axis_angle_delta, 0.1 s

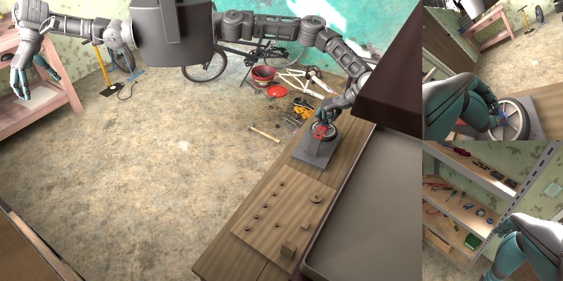R 454 -396 403, 9 12 -99, 85 -53 1, 96, tips 15 -12 123, 21 106 124, 4 106 125, -13 107 122. L 393 591 112, -1 0 -100, 29 96 -1, 11, tips 15 -33 124, 24 -57 125, 6 -61 126, -10 -43 56. Base. Camera 1237 128 882, -71 -1 -70, 5 100 -6

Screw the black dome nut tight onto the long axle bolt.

right position: 0.0 0.0 0.0
left position: -0.1 0.1 0.1; rotation: 0.00 0.00 1.00 3.0; gripper: 1.5; thumb: 0.0 0.3 0.0; index: 0.0 -0.3 0.0; middle: 0.0 -0.3 0.0; ring: 0.0 0.0 0.0
base: 0.0 0.0 0.0
